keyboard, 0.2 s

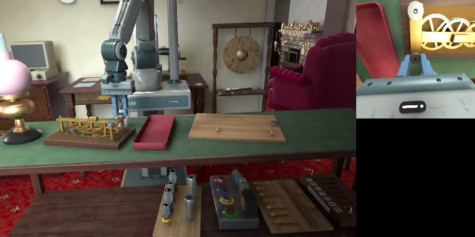R -219 303 936, 0 100 1, -99 0 13, 23. Base. Camera 398, -1 33 94, 100 3 0

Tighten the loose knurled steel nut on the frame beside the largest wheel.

> q2 z11
